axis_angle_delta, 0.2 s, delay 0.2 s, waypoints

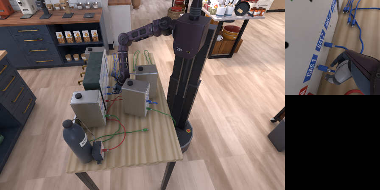R 398 -444 929, 80 -17 -58, -58 -47 -66, 15, tips 13 20 104, 13 58 105, 6 36 62, -8 34 55, -18 33 50. Base. Camera 1024 262 1830, -59 -38 -71, -54 84 0

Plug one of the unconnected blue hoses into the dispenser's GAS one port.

position: 0.0 0.0 -0.1; rotation: -0.12 -0.05 0.99 0.4; gripper: 0.6; thumb: 0.0 0.5 0.0; index: 0.1 -0.9 0.0; middle: 0.0 0.0 -0.1; ring: 0.0 0.0 -0.1; little: 0.0 0.0 0.0
base: 0.0 0.0 0.0
